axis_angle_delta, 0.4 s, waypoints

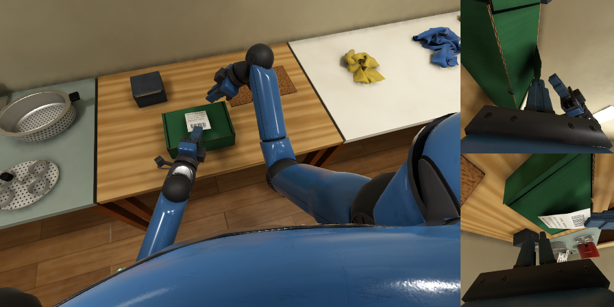R 606 -95 158, 28 58 -77, -90 44 0, 13. L 505 -22 121, 89 -41 -21, 19 -8 98, 0. Base. Camera 92 -17 732, 44 -12 -89, -27 -96 0

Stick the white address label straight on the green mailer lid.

right position: 0.0 5.2 -2.1; rotation: 0.03 0.15 0.99 0.3
left position: 0.4 0.0 -2.4; gripper: 0.0
base: 0.0 0.0 0.0
